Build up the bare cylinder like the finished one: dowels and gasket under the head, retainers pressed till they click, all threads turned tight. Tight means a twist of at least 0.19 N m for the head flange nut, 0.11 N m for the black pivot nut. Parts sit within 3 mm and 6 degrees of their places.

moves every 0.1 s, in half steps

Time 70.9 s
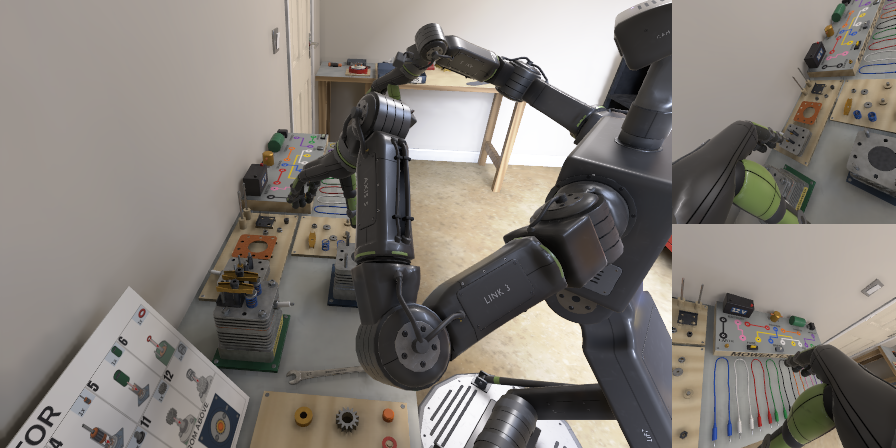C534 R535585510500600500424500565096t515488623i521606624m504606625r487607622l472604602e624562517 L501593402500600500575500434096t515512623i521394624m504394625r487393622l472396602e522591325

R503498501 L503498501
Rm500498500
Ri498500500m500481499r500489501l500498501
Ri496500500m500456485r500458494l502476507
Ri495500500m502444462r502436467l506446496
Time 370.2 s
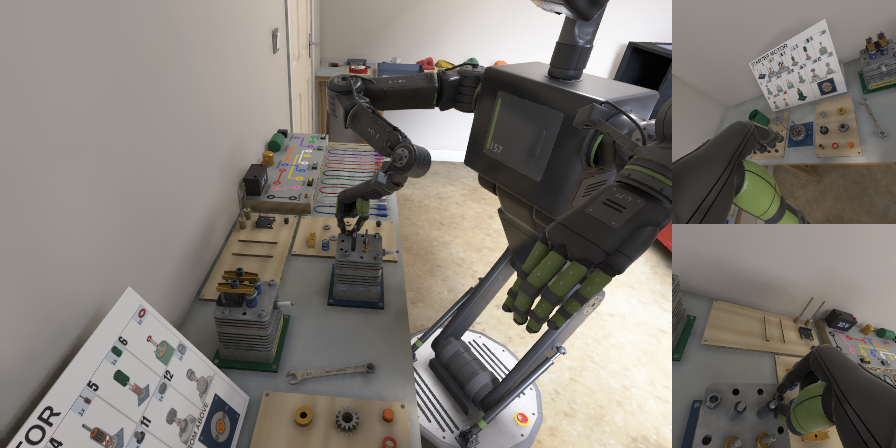C534 R512628436489598485416498554001t515536624i516560625m506545563r490543556l478542551e509569498 L565577334500600501591500542096t515512623i521394624m504394625r487393622l472396602e644575323

hold
hold
R502498502500494498500t502507498i501491497e500492502
R502498502500486498500t500502499i500498499e498486512
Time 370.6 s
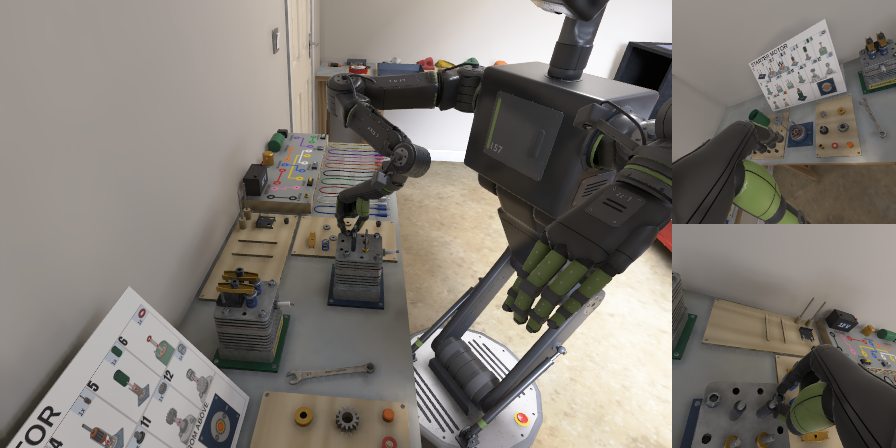C534 R512628436490598485414499551001t515536624i516560625m506545563r490543556l478542551e509568498 L565577334500600501591500542096t515512623i521394624m504394625r487393622l472396602e644575323

R502498504500466500500t500498500i500501500
R500498504500444500500t500497500i500502500
R498500504500422500500e507474582
R498500504500406500500t500498500
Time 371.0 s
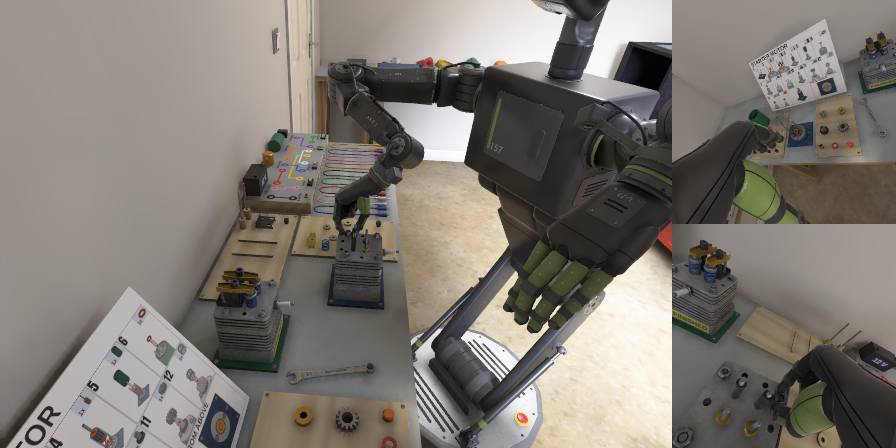C534 R512629436497598482400498506005t515534624i516563625m506545563r490543556l478542551e509564509 L565577334500600501591500542096t515512623i521394624m504394625r487393622l472396602e644575323

R498498504500400500500e524478613
R498496504498400500500t500498500m500499502r500499502l500499502
R498496502498402498500m500499504r500498504l500498503e533476585
R498498502500408498500m500499505r500499502l500499501
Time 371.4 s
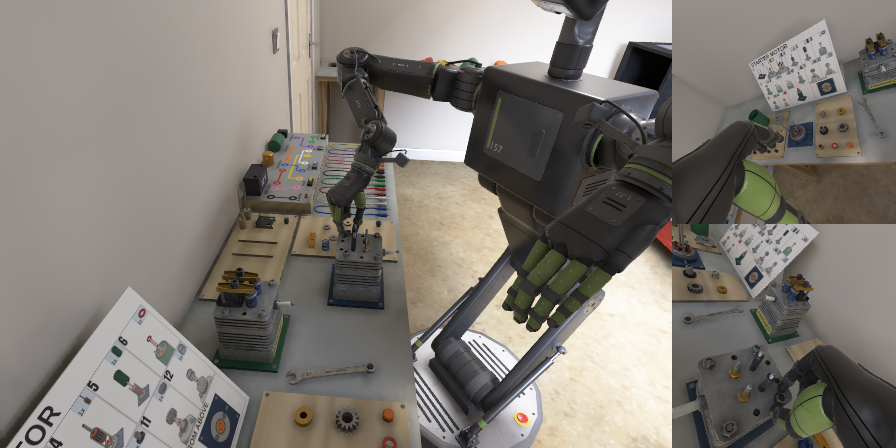C534 R512628437510599486423499437007t515532624i516563625m506544565r490542558l478541553e515559531 L565577335500600501591500542096t515512623i521394624m504394625r487393622l472396602e644575323

R496498500498424500500m500500502r500500502l500500502e515456522
R496498500498444500500m500500502r500500502l501500502
R498496500500454500500m500500502r500499503l501499503
R500498500500456500500t500499501i499500500r500498503l501498503
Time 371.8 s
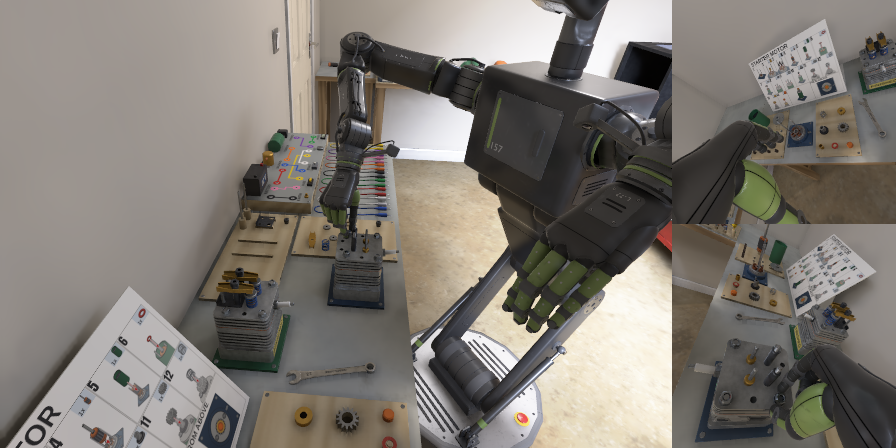C534 R512629437515599492456499410007t515532624i516563625m506543568r490541561l479540555e517550533 L565577334500600501591500542096t515512623i521394624m504394625r487393622l472396602e644575323

R500498500500456500500m500501503r500498503l500499503
R498498500500456500500m500501503r500499503l500499502e496506494
R498498500500456500500m500501503l500500502e494546506
R502498502498462500500m500500502r500500502l500500502
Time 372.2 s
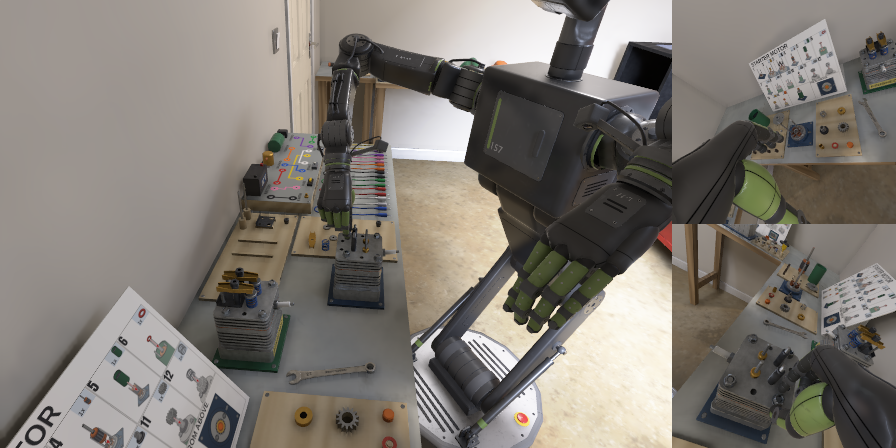C534 R511629436517599497486499401008t515531625i515563625m506544572r490540564l479539558e516551531 L565577334500600501591500542096t515512623i521394624m504394625r487393622l472396602e644575323

R504496502498478500500m500500502r500500502
hold
Rm500500502
R502500502
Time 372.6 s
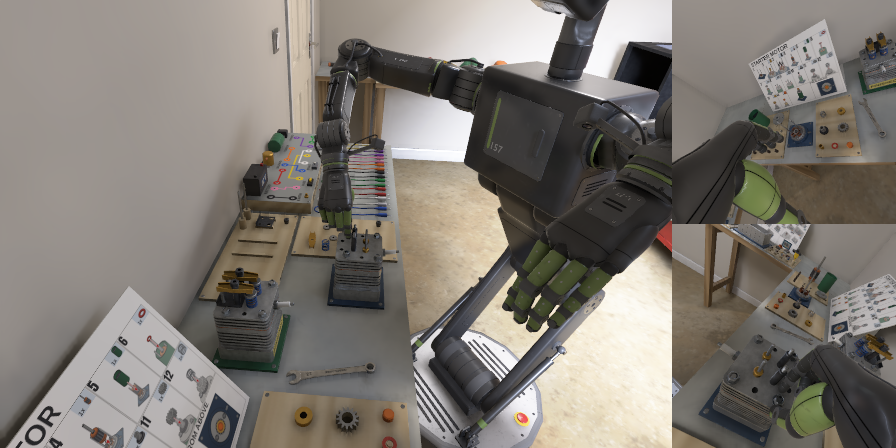C534 R511628436517599497492498400008t515531625i515563625m507544574r490540566l478539559e516554532 L565577335500600501591500542096t515512623i521394624m504394625r487393622l472396602e644575323

hold
hold
R500500504
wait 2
Rt500503500i500498500
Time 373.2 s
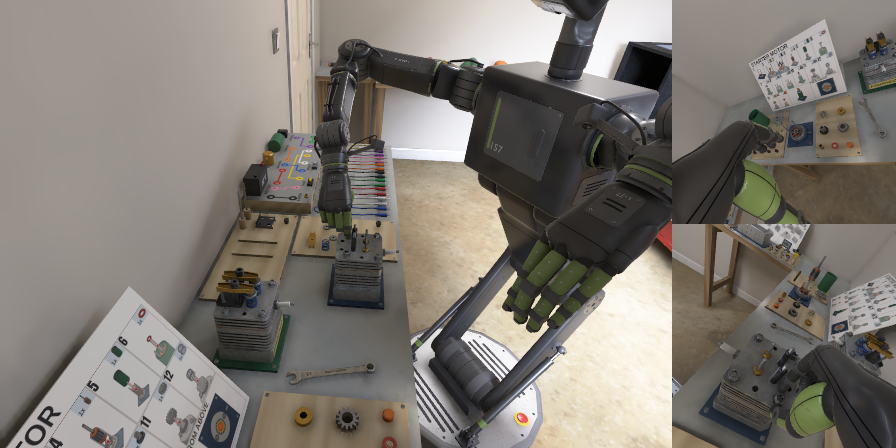C534 R511629437517599497492499400008t515531625i515563625m507544574r490540566l478539559e516554532 L565577335500600501591500542096t515512623i521394624m504394625r487393622l472396602e644575323

Rt500504499
Rt501508498i501493498m500500498r500501499l501500499
R502498502500504500500t500502499i500498499m500499500r500501500l501500500
R502498502500520500500t501506498i501494498m500499499r500500499l500500499
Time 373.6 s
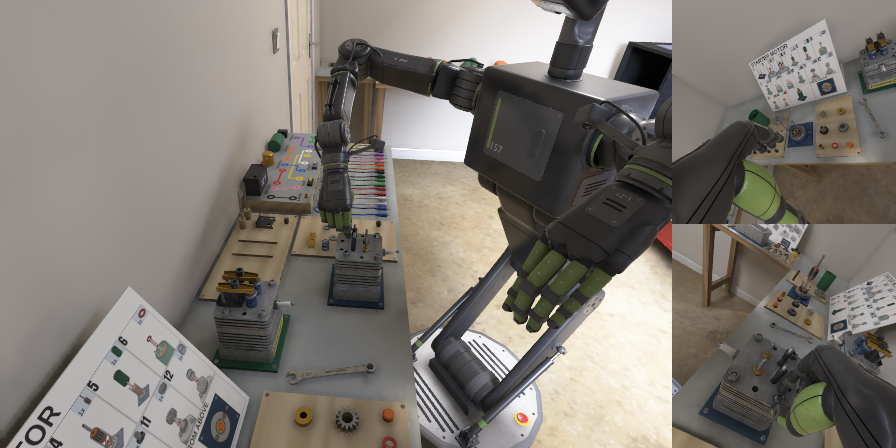C534 R511629437517599497489499401003t515534624i516561625m507544574r490541565l479539559e516554532 L565577334500600501591500542096t515512623i521394624m504394625r487393622l472396602e644575323

R502498502500538500500t501511497i502489497m500500497r500500497l500500498e504482504
R502496504500546500500t501514496i502487496m500500497
R504498504500548500500m500500497r500500497l501501497
R504498502500548500500t502512496m500500497r500500497
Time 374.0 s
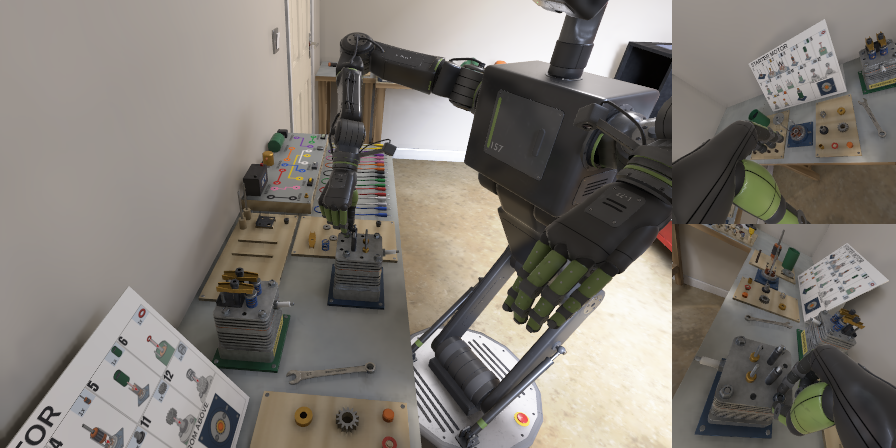C534 R512629437515599492457499410000t514536624i516560625m507544570r491540562l479540556e517550533 L565577334500600501591500542096t515512623i521394624m504394625r487393622l472396602e644575323

R502498502498550500500m500500497l501501498
R502498504498552500500m500500497r500500497l500500498
R504498504500566500500
R504498502500582500500m500500497r499501497l500500498
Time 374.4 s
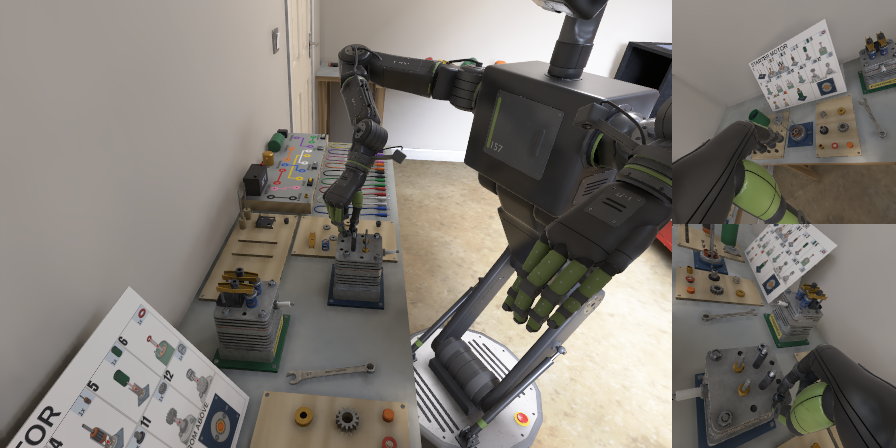C534 R512629437510598485422498438000t515536623i516560625m507544567r491540559l479540554e517557534 L565577335500600501591500542096t515512623i521394624m504394625r487393622l472396602e644575323

R504498502500594500500e472526433
R506498502500600500500
R506498500500604500500m500501498r500501499l500501499e468520385
R506498500502604500500
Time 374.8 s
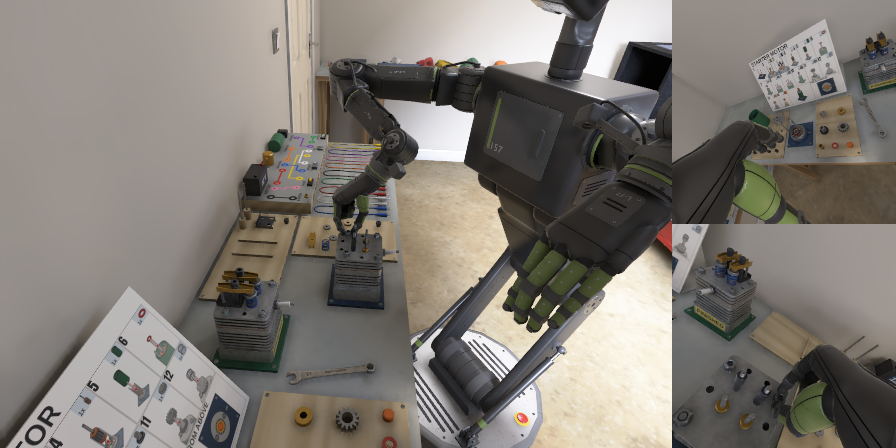C534 R512629436497598481400499508001t515536624i516560625m507544564r490541557l478541552e511563516 L565577334500600501591500542096t515512623i521394624m504394625r487393622l472396602e644575323

R506496500502594500500
R504496500502576500500m500500499r500501499l500501499e497522416
R504498502502550500500
hold
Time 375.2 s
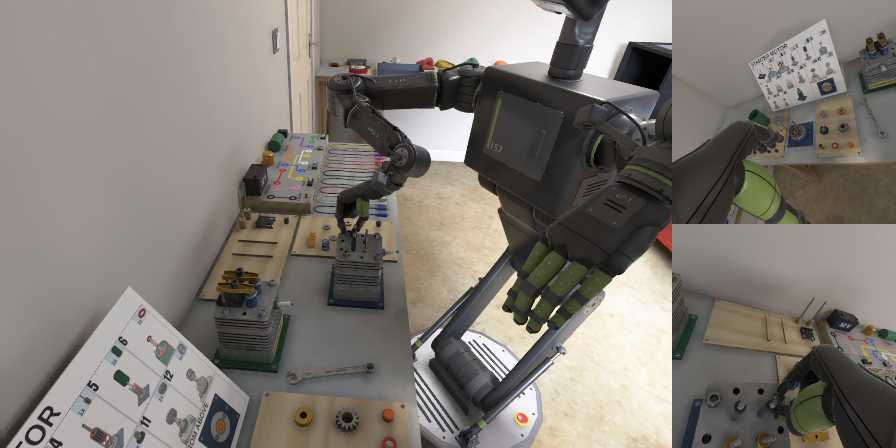C534 R512629436489598485415499553001t514536623i516560625m507545563r490542556l478542551e509568499 L565577334500600501591500542096t515512623i521394624m504394625r487393622l472396602e644575323

hold
R502496502500502500500
hold
hold
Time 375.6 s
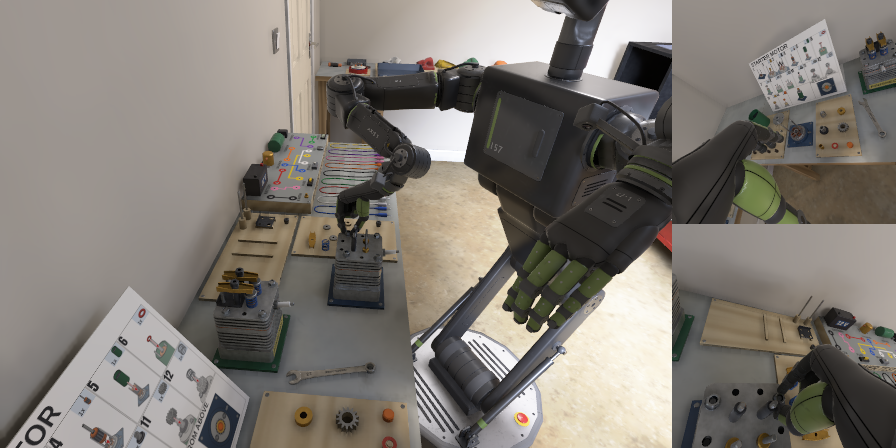C534 R512629436489598485416499554001t515536624i516560625m507545563r490542556l478542551e509568498 L565577334500600501591500542096t515512623i521394624m504394625r487393622l472396602e644575323

hold
hold
R502496502500494500500t502507498i501492498
R502498502500484500500t500502500i500498500
R502498504500464500500t500498500i500501500
